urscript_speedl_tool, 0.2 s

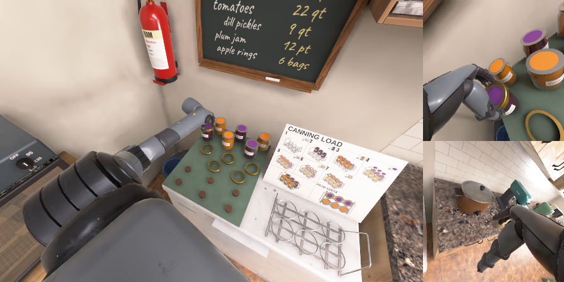R 626 298 -111, 2 100 1, 97 -2 25, 96, tips 17 -13 122, 29 106 123, 6 107 125, -18 107 121. L -23 630 672, -1 100 1, -50 0 -87, 64, tips 16 -8 124, 27 -88 124, 6 -89 124, -14 -43 57. Base. Camera 740, 0 75 66, 100 0 0

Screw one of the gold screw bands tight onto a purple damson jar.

speedl(in_tool([0.000, 0.000, 0.000, 0.00, 0.00, 0.00]), a=5) # right
rq_move(0) # right
set_thumb([0.000, 0.000, 0.000]) # right
set_index([0.000, 0.000, 0.000]) # right
set_middle([0.000, 0.000, 0.000]) # right
set_ring([0.000, 0.000, 0.000]) # right
speedl(in_tool([-0.006, 0.004, 0.002, -0.01, -0.03, 1.53]), a=5) # left
rq_move(124) # left
set_thumb([0.000, 0.000, 0.000]) # left
set_index([0.000, 0.000, 0.000]) # left
set_middle([0.000, 0.000, 0.000]) # left
set_ring([0.000, 0.000, 0.000]) # left
set_base([0.000, 0.000, 0.00])
